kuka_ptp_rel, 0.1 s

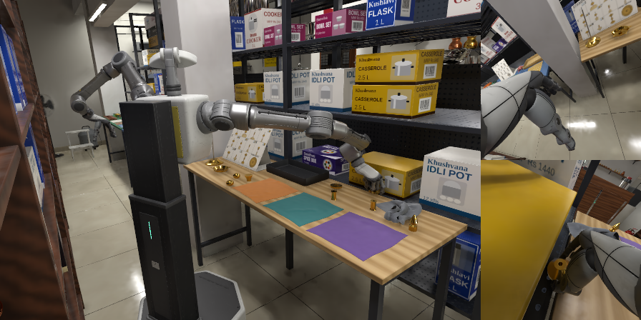R joints 47 74 -70 53 -122 69 -55, 560 -751 7, 22 -11 -97, -46 -89 0, 30, tips 14 20 134, 16 83 135, 7 48 68, -11 47 60. L joints 136 76 94 102 -105 -84 -147, 100 650 270, 0 0 -100, -100 0 0, 104, tips 9 10 133, 25 -112 135, 7 -113 135, -11 -113 131. Torso joints 733. Base. Camera -915 -985 597, 79 54 -28, 55 -83 -6

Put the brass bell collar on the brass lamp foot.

R: PTP_REL {A1 -0.10, A2 0.46, A3 0.12, A4 0.65, A5 0.11, A6 -0.21, A7 0.39}
R: GRIP(14.9)
